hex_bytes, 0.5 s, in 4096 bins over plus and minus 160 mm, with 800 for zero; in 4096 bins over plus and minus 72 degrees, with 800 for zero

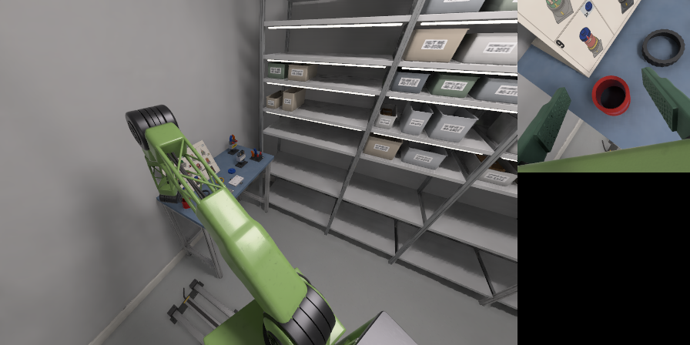R -505 833 828, -16 71 69, 97 0 22, 92. Base. Camera 939, 0 61 79, 100 0 0

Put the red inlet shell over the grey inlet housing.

731819996800800800462800800800
